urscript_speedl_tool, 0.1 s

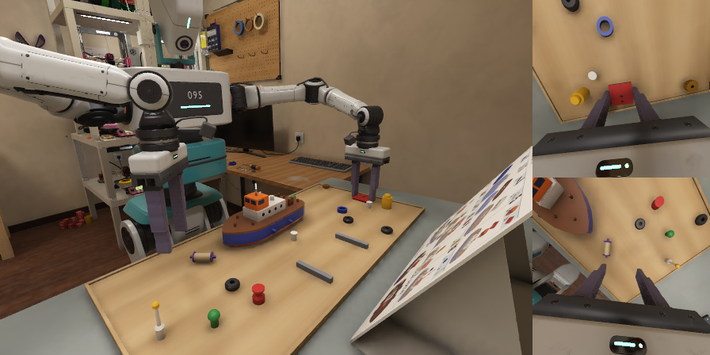R -185 243 446, 0 100 0, -5 0 -100, 70. L 315 319 821, 0 100 0, -65 0 76, 51. Base. Camera 1161, -1 29 96, 100 3 0

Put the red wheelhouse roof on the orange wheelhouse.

speedl(in_tool([0.000, 0.000, 0.000, 0.00, 0.00, 0.00]), a=5) # right
rq_move(115) # right
speedl(in_tool([0.012, 0.007, -0.040, 0.00, 0.00, 0.00]), a=5) # left
rq_move(173) # left
set_base([0.000, 0.000, 0.00])
